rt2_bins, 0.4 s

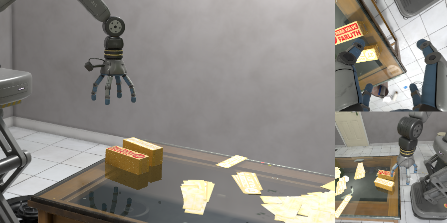R 376 248 174, 5 -3 -100, -23 97 -4, 119, tips 0 -67 124, 66 0 124, 0 66 124, -65 0 124. Camera 1223 -1218 554, -40 89 -24, 91 42 6

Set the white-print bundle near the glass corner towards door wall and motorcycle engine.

0 193 109 100 125 122 156 10 128 128 128 128 128 128 128 128 128 128 128 128
